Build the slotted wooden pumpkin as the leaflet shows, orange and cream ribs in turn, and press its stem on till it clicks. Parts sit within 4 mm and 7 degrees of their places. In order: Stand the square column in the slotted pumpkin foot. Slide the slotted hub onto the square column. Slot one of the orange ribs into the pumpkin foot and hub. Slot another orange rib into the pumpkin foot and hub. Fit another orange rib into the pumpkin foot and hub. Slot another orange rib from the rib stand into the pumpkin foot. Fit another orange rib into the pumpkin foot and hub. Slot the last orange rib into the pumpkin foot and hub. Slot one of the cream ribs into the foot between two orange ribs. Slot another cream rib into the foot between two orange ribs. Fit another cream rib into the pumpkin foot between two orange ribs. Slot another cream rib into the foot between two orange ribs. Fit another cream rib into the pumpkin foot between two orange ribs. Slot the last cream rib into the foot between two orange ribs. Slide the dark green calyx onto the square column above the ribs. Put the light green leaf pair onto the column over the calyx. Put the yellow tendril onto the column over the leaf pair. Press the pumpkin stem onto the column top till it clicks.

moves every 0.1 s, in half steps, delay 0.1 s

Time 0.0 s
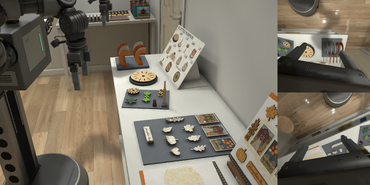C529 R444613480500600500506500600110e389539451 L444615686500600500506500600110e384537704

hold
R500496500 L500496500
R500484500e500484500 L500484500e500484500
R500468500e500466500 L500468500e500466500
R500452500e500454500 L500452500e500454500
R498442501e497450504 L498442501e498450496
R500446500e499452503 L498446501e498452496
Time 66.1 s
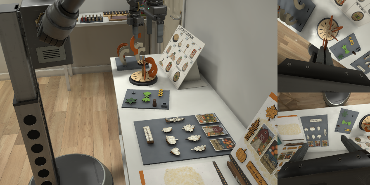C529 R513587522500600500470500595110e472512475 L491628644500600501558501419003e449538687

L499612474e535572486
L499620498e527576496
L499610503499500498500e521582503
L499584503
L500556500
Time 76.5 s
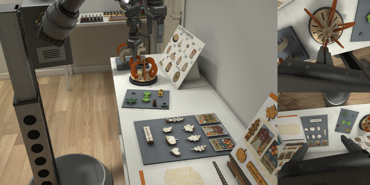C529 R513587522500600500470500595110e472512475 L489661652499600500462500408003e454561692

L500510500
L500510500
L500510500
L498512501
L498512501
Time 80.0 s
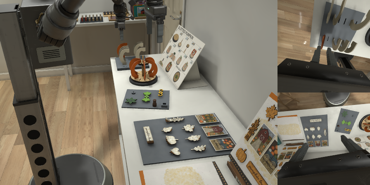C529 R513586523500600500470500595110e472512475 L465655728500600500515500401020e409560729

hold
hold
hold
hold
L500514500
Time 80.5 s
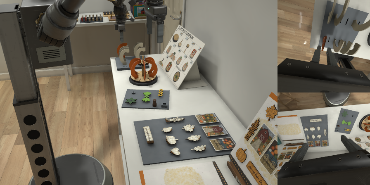C529 R513587522500600500470500595110e472512476 L464658728500600500515500401020e409562729

L502526499
L501534497e505530502
L502534499e502534504
L498532501e501530502
L498528501e501522502
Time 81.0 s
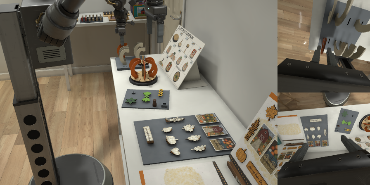C529 R513587522500600500470500595110e472512475 L465665728500600500515500401020e410567729

L500516500
hold
L499502498
L499498498500500500480
hold
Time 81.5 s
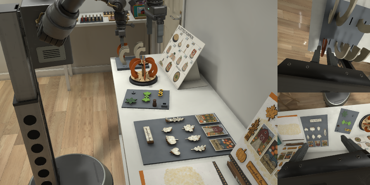C529 R513587522500600500470500595110e472512475 L465668728500600500515500401020e411570729

hold
hold
hold
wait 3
L500482500
L500460500
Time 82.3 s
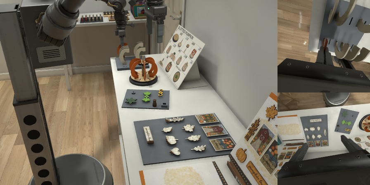C529 R513587522500600500470500595110e472512475 L465667728500600500515500401003e411570729

L500426500
L500398500
L499376498
L500368496501502502500e490418487
L510370480501512502500e502406477
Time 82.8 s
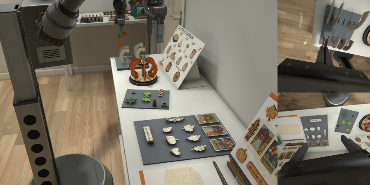C529 R513587522500600500470500595110e472512475 L465645728501600500515500401003e407560730

L522384457501528502500e517406466
L540426421501552502500e541432461
L555468392501572502500e561456456
L564496377498582501500e575474452
L566502376498582501500
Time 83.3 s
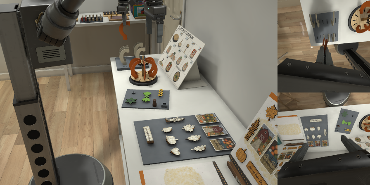C529 R513586522500600500470500595110e472512475 L473625711500600501475501403003e413541721

L563500375497582499500
L562500374497584499500
L562498374499584498500
L563502375500584500500
L561514381500580500500
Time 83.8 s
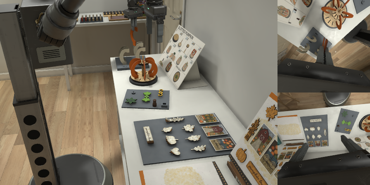C529 R513586523500600500470500595110e472512476 L490625680500600500417500445003e434537705

L557536391500572500500
L538576427499550498500
L519612465499524498500
L504628494497506499500
L499624503
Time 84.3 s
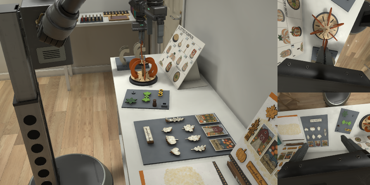C529 R513587522500600500470500595110e472512476 L500642660500600501401500487003e451544690

L498594505
L498562501
L499528498502500499500
hold
hold
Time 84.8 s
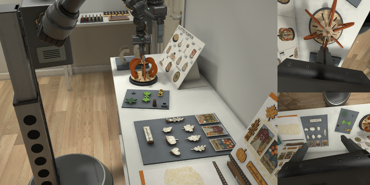C529 R513587522500600500470500595110e472512476 L500660660500600500401500487003e455559690

L499500503
hold
hold
hold
L499504498
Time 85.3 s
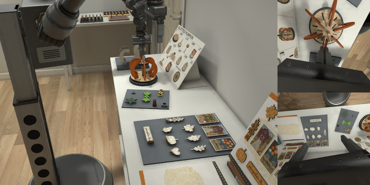C529 R513587522500600500470500595110e472512475 L500660660500600500401500487003e455559690

L498508501
L498512501
L500512500
L500512500
L500510500
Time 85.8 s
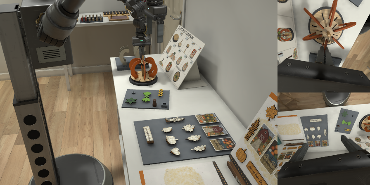C529 R513587522500600500470500595110e472512476 L499662660500600500401500487003e456560690

L500510500
L500510500
L498510501
L498510501
hold
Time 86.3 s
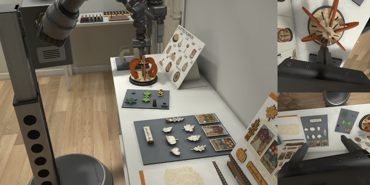C529 R513587522500600500470500595110e472512476 L499665660500600500401500487003e456562689

L500502500
hold
hold
L500500500500500500514
hold
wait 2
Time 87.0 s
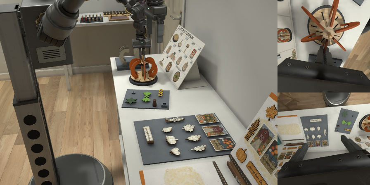C529 R513587522500600500470500595110e472512476 L499665660500600500401500487013e456563689

hold
hold
hold
hold
hold
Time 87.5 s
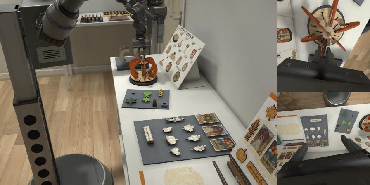C529 R513587522500600500470500595110e472512476 L499666660500600500401500487017e456563689

hold
L500478500
L497454504500496500500
L488424517500480500500
L471414533500458500500
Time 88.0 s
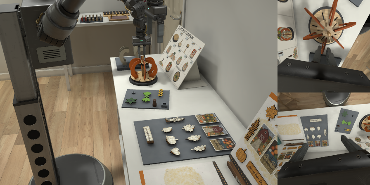C529 R513587522500600500470500595110e472512476 L499660661500600500401500484017e455560690

L454436557500432500500
L440472575500412500500e437486574
L434494584500400500500e431502579
L434500584498398501503e428508576
L434502584498398501500
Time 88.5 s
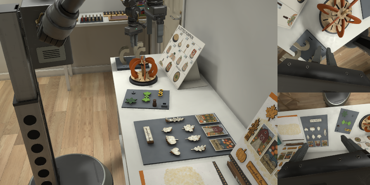C529 R513586523500600500470500595110e472512475 L486649677501600500433501425017e441553705

L433502582501400502500
L436514576501404502500
L444530568500414500500
L463544548500442500500
L482544524500472500500
